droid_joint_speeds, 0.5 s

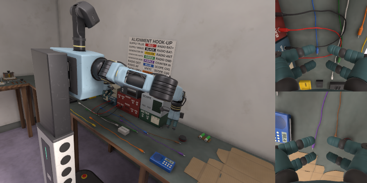R joints 59 91 -80 104 86 -69 -1, 376 -467 909, 0 1 -100, 96 27 0, 20, tips 19 -18 109, 19 18 109, -19 18 109, -19 -17 109. L joints 38 44 -57 122 56 -101 63, 372 151 912, 0 1 -100, -100 0 0, 19, tips 19 18 109, 19 -18 109, -19 -18 109, -19 17 109. Torso joints 760. Base. Camera -402 -761 1403, 76 57 -32, 62 -78 10

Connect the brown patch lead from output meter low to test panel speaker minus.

[-0.04, -0.28, -0.01, -0.34, -0.04, 0.03, -0.02, 0.82, 0.000, 0.000, 0.000, 0.000, 0.000, 0.000, 0.000, 0.000, 0.000, 0.000, 0.000, 0.000, 0.17, -0.78, -0.24, -0.68, -0.25, 0.00, 0.11, 0.83, 0.000, 0.000, 0.000, 0.000, 0.000, 0.000, 0.000, 0.000, 0.000, 0.000, 0.000, 0.000, 0.000, 0.000, 0.000, 0.000]
